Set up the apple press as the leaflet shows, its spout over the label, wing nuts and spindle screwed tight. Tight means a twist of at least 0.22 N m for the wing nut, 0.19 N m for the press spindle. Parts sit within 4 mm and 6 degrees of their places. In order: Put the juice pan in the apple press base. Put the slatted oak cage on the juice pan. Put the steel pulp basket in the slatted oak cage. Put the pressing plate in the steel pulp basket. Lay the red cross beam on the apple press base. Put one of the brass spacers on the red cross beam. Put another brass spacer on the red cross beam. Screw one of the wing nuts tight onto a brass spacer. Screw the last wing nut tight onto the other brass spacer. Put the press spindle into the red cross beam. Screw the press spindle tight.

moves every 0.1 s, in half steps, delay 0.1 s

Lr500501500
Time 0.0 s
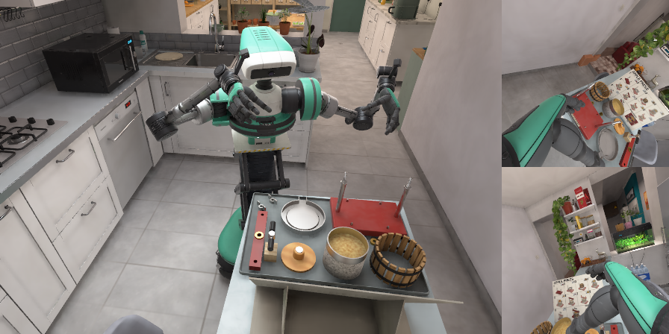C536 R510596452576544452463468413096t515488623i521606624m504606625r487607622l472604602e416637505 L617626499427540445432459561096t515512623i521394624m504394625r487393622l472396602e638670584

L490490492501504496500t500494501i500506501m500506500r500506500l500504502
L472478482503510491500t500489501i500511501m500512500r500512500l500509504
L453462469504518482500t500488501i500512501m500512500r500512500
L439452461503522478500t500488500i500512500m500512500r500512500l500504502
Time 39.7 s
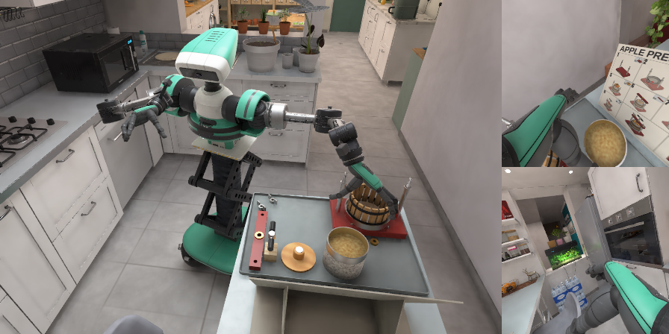C536 R414625468534544417419468450096t515488623i521606624m504606625r487607622l472604602e347646554 L576653401480593470413497550096t515536606i521371607m503370608r487369604l469375583e575635509

L480580477508528490500
L491568489504520493500
L497554497
L500534500501500498500
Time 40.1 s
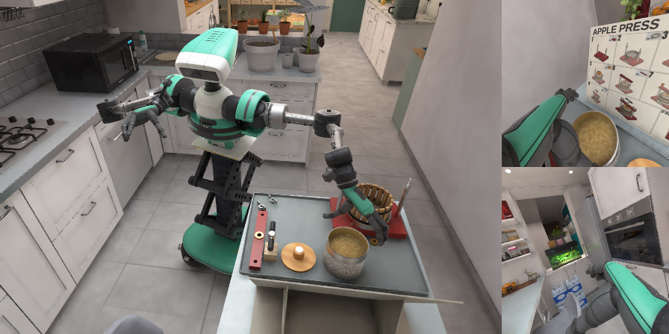C536 R414625469534544417419468450096t515488623i521606624m504606625r487607622l472604602e347646554 L574669397482596477421500562096t515536606i521371607m503370608r487369604l469375583e574636508

hold
L500502500500500500500
hold
hold
L499512502
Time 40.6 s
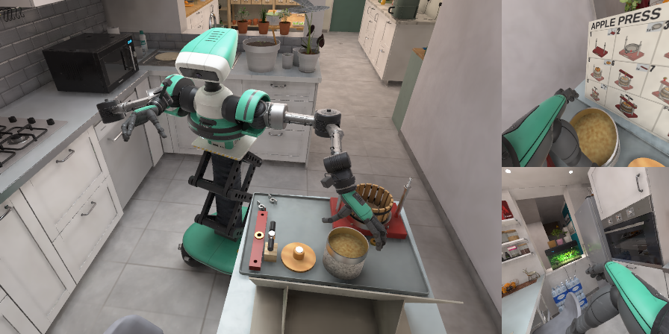C536 R414625469534544417419468450096t515488623i521606624m504606625r487607622l472604602e347646554 L574670397482596478421500562096t515536606i521371607m503370608r487369604l469375583e574635508

L497524501
L497532501
L499530502
L501528503
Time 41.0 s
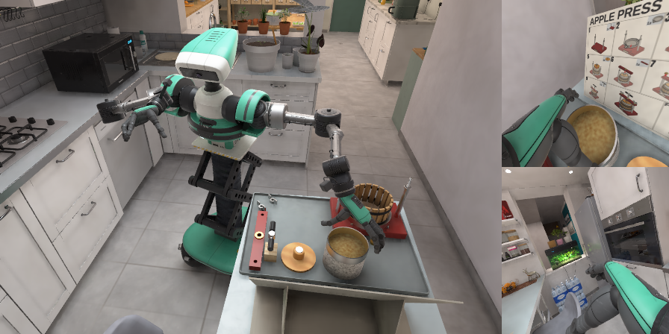C536 R414625469534544417419468450096t515488623i521606624m504606625r487607622l472604602e347646554 L573676397482596478421500562096t515536606i521371607m503370608r487369604l469375583e575635509

L502522501
L500514500
hold
hold
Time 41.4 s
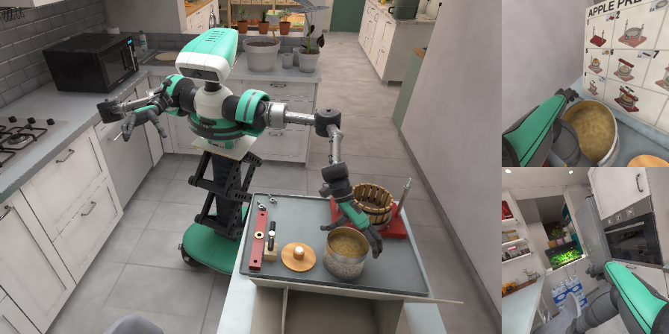C536 R414625469534544417419468450096t515488623i521606624m504606625r487607622l472604602e347646554 L573679398482596478421500561096t515536606i521371607m503370608r487369604l469375583e575635509

hold
Lt500495505i500505505m501505505r500505505l501504505
hold
Lm500505504r500505504l501504505
Lt500497502i500505504m500505504r500505504l502505505
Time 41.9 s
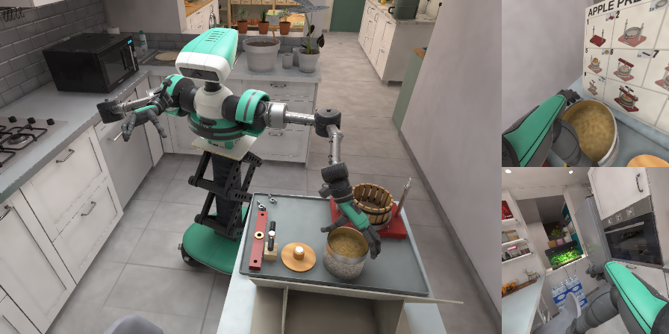C536 R414625469534544417419468450096t515488623i521606624m504606625r487607622l472604602e347646554 L573679398482596477421500561096t515532611i521375611m504375613r487374609l470379588e575635509

Lt500497502i500505504m500505504r500505504l501505505
Lt500497502i500505504m500505504r500505504l501504504
Lt500497502i500505504m500505504r500505504l500504503
Lt500497502i500505504m500505504r500505504l500504504
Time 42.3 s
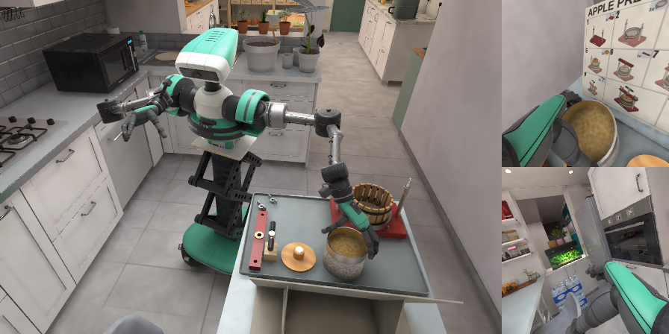C536 R414625469534544417419468450096t515488623i521606624m504606625r487607622l472604602e347646554 L573679398482596477421500561096t515527614i521382617m504382619r487381615l472386595e575635509

Lt500497502i500506504m500505504r500505504l500504504
Lt500496502i500507504m500506503r500506504l500504504
Lt500496502i500502501m500506503r500507504l500505503
Lt500496503m500506503r500507503l500507505
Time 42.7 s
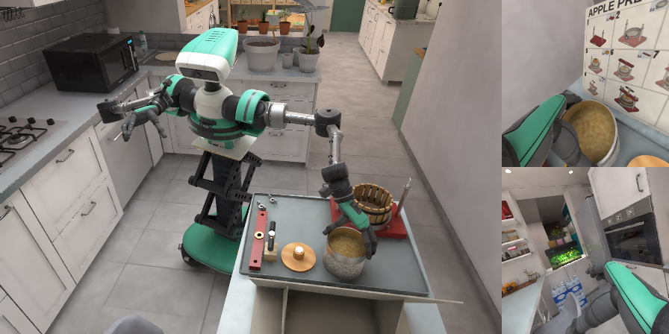C536 R414625469534544417419468450096t515488623i521606624m504606625r487607622l472604602e347646554 L574679397482596477421500561096t515523617i521385620m504387622r488388619l472391599e575635509

Lt500496503m500501500r500507502
Lt500496502i500506502m500503500r500503501
Lt501486504i500512504m500507501
Lt501475506i500517506m500511502r500503501
Lt501473506i499518506m500513502r500505501
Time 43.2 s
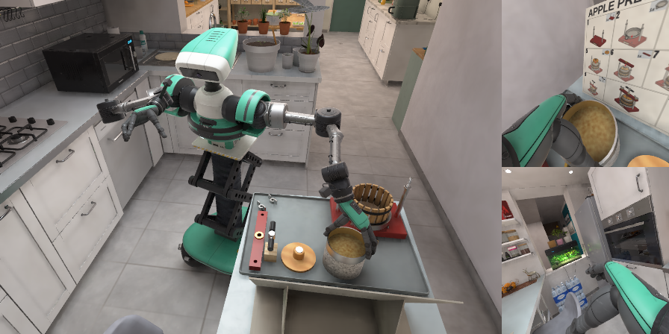C536 R414625469534544417419468450096t515488623i521606624m504606625r487607622l472604602e347646554 L573679398482596477421500562096t515517620i521387620m504387622r487392621l472396602e575635509

Lt500476505i499519506
Li499520506
hold
hold
L500478500
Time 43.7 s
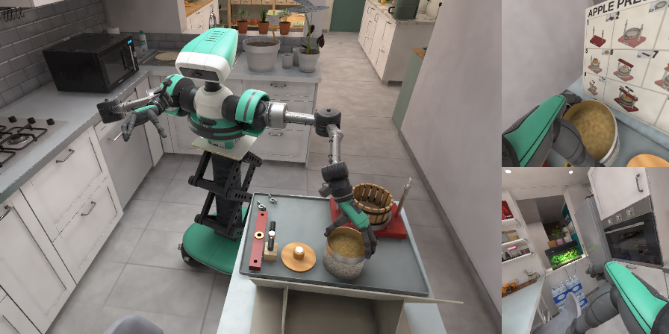C536 R414625469534544417419468450096t515488623i521606624m504606625r487607622l472604602e347646554 L573679398482596477421500562096t516517620i521386620m504387622r487392621l472396602e575635509

L502452501500502500500
L507418504498508499500
L511394516498516499500t498478504m501515502r502505502
L517388531498520499500
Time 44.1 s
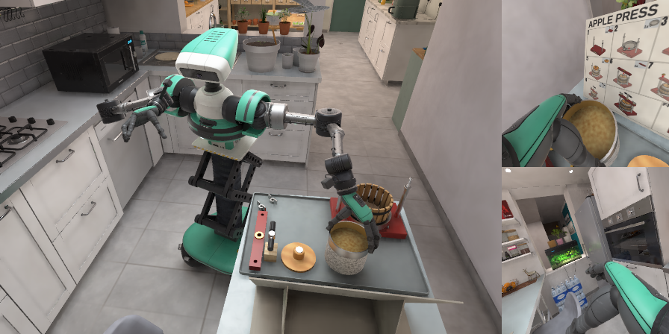C536 R415626468534544417419468450096t515488623i521606624m504606625r487607622l472604602e347646554 L575666398481596479425500566096t516517621i521386620m503387622r487392621l472396602e575634510

L525398540498520499500e509494524
L533414551500520500500t497478504i499521506r501508502e511494535
L542428563500520500500e514490547
L549444574500520500500e516488560
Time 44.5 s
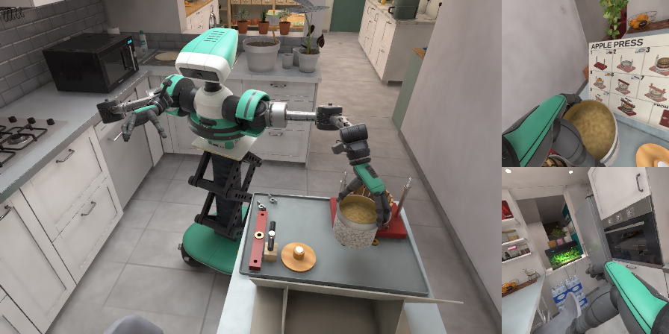C536 R415626468534544417419468450096t515488623i521606624m504606625r487607622l472604602e347646554 L581648409478596481436500577096t516517621i521386620m504387622r487392621l472396602e578632518

L553458579500520500500t496479504e514492564
L554470584500520500500
L555480586500520500500
L556486584500520500500
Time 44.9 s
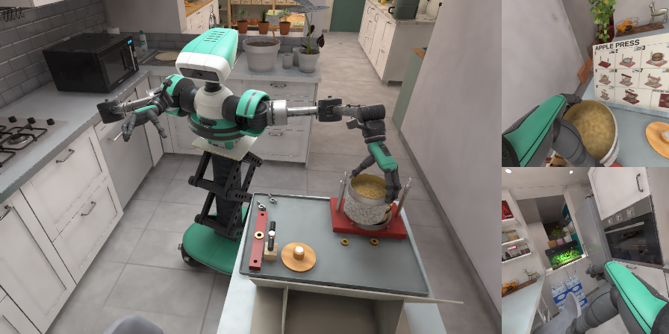C536 R415625468534544417419468450096t515488623i521606624m504606625r487607622l472604602e347646554 L593642426476596484448501585096t515518620i521387620m504387622r487393621l472396602e580631532

L555492582500520500500
L550498576500518500500
L543504567500516500500t497480504m501515503
L528510548500510500500
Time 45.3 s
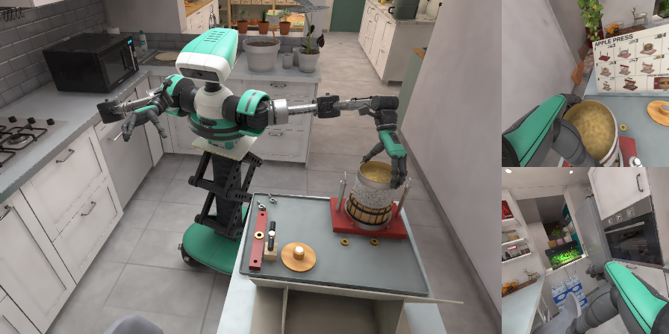C536 R415625468534544417419468450096t515488623i521606624m504606625r487607622l472604602e347646554 L603643442474596487460501592096t514518620i521387620m504388623r487393621l472396602e581634542

L516514529
L504510512
hold
L499494502500502500500
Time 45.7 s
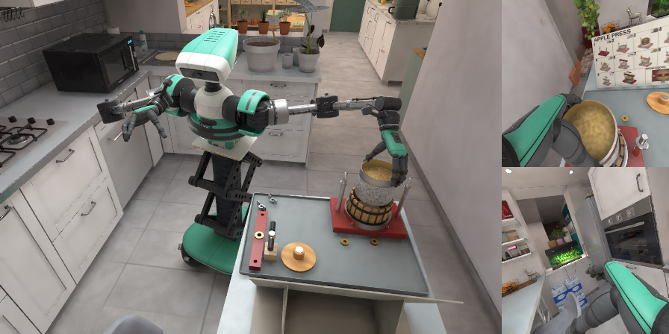C536 R415625468534544417419468450096t515488623i521606624m504606625r487607622l472604602e347646554 L606646445474596488462501592096t514518620i521387620m504388623r487393621l472396602e581636545

L499492502
hold
Lt498481504
hold
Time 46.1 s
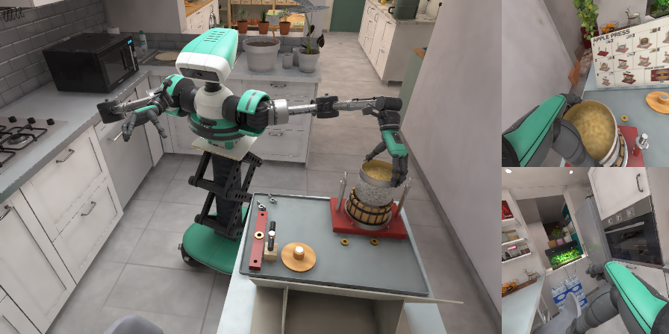C536 R415625468534544417419468450096t515488623i521606624m504606625r487607622l472604602e347646554 L606646445473596488462501593096t514518620i521387620m504388623r487393621l472396602e581636545

L497492503
hold
hold
hold
L499494502
